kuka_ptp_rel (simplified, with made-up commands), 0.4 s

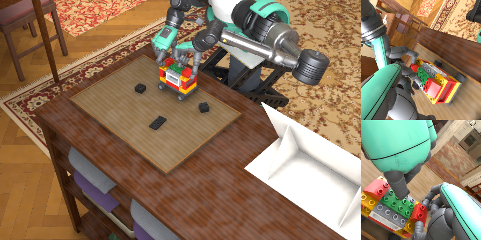R joints 131 23 -93 120 76 -79 86, 441 70 933, 0 2 -100, 96 27 0, 16, tips 16 25 106, 17 68 108, 7 45 62, -10 43 56, -22 42 51. L joints 131 78 -92 128 120 -69 -49, 429 173 961, 31 3 -95, 7 100 6, 49, tips 15 -3 124, 15 -90 125, 6 -44 74, -10 -41 65, -22 -39 60. Torso joints 125. Base. Camera 1163 1217 1969, -40 -59 -70, -82 57 -1

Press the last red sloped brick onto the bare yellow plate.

R: PTP_REL {A1 0.71, A2 -0.61, A3 0.57, A4 -0.13, A5 0.41, A6 -1.74, A7 2.65}
R: GRIP(1.1)
L: PTP_REL {A1 0.04, A2 0.05, A3 0.02, A4 0.09, A5 0.00, A6 -0.01, A7 0.05}
L: GRIP(48.7)
